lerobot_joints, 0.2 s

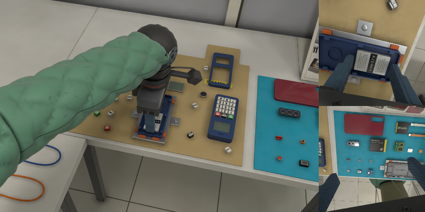R joints 92 20 -70 113 -80 108 -85, 593 81 1110, 0 0 -100, 0 -100 0, 110. L joints -37 101 22 122 90 -72 -69, 578 510 842, 0 0 -100, -95 30 0, 57. Torso joints 579. Base. Camera 98 547 1458, 64 -7 -77, -8 -100 2
{"right_j1.pos": 91.9, "right_j2.pos": 20.1, "right_j3.pos": -69.6, "right_j4.pos": 113.3, "right_j5.pos": -80.0, "right_j6.pos": 108.4, "right_j7.pos": -84.9, "right_grip.pos": 100, "left_j1.pos": -36.6, "left_j2.pos": 101.4, "left_j3.pos": 22.4, "left_j4.pos": 122.2, "left_j5.pos": 89.7, "left_j6.pos": -72.2, "left_j7.pos": -69.3, "left_grip.pos": 52, "t1.pos": 579.1, "forward.pos": 0.0, "left.pos": 0.0, "turn_left.pos": 0.0}

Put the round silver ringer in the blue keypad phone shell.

{"right_j1.pos": 91.8, "right_j2.pos": 20.2, "right_j3.pos": -69.6, "right_j4.pos": 113.4, "right_j5.pos": -80.1, "right_j6.pos": 108.4, "right_j7.pos": -85.0, "right_grip.pos": 100, "left_j1.pos": -37.3, "left_j2.pos": 103.7, "left_j3.pos": 24.4, "left_j4.pos": 122.2, "left_j5.pos": 91.8, "left_j6.pos": -72.2, "left_j7.pos": -59.2, "left_grip.pos": 52, "t1.pos": 579.4, "forward.pos": 0.1, "left.pos": 0.0, "turn_left.pos": 0.0}
